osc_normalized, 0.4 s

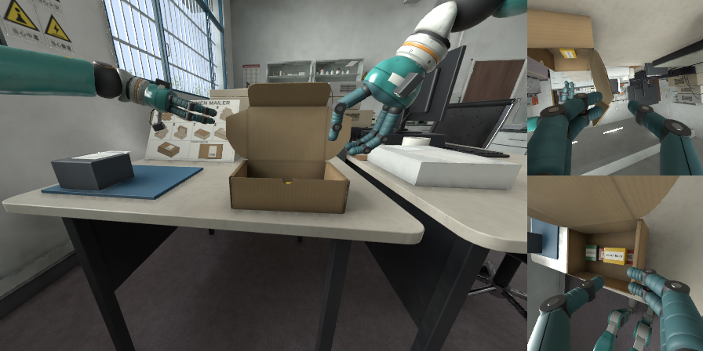R 559 -106 144, 19 52 -84, 16 -86 -49, 32, tips 0 -24 144, 12 24 146, -12 26 146. L 666 215 195, 34 -89 -30, 94 30 16, 35, tips 0 27 146, 12 -26 146, -12 -25 147. Base. Head 7 18. Camera 186 12 187, 94 11 -31, 12 -99 0

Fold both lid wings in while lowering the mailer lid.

[0.102, -0.470, 0.049, 0.262, 0.141, -0.071, 0.44, 0.000, -0.037, 0.012, 0.000, 0.024, 0.010, 0.000, 0.015, 0.007, 0.022, -0.017, -0.136, 0.003, 0.220, 0.080, 0.45, 0.000, 0.000, 0.000, 0.000, 0.000, 0.000, 0.000, 0.000, 0.000, 0.000, 0.000, 0.000, 0.000, 0.000]
